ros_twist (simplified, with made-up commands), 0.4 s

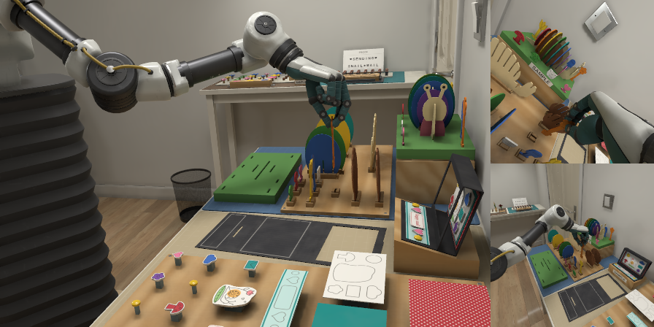R 493 -650 161, -4 -25 -97, 65 -74 16, 0, tips 15 41 124, 25 53 125, 7 54 125, -9 40 59, -21 39 53. Base. Camera -134 -1306 383, 51 80 -31, 83 -56 -9

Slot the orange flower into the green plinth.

twist: {linear: {x: -0.139, y: 0.137, z: 0.070}, angular: {x: -0.06, y: 0.08, z: -0.02}}
gripper: {position: 0.000}
thumb: {thumb_x: 0.000, thumb_y: 0.000, thumb_z: 0.000}
index: {index_x: 0.000, index_y: 0.000, index_z: 0.000}
middle: {middle_x: 0.000, middle_y: 0.000, middle_z: 0.000}
ring: {ring_x: -0.002, ring_y: 0.002, ring_z: -0.001}
little: {little_x: -0.001, little_y: 0.002, little_z: -0.003}
cmd_vel: {linear: {x: 0.000, y: 0.000}, angular: {z: 0.000}}
